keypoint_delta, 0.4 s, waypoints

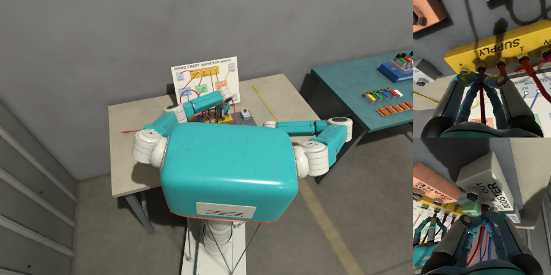R 179 997 767, -61 74 29, -72 -36 -59, 0, tips 0 1 120, 7 0 123, 0 14 121, -11 0 120. L 96 995 973, -2 94 33, -72 22 -65, 4, tips 0 6 122, 8 0 122, 0 -12 123, -9 0 123. Base. Camera 1075, 1 79 62, 100 -1 0

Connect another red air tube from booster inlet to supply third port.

R500513500500502500500502500t500520482i464500464m500467472r530500474 L500514501503499501497501495t500474479i467500469m500539466r536500467 B499500499
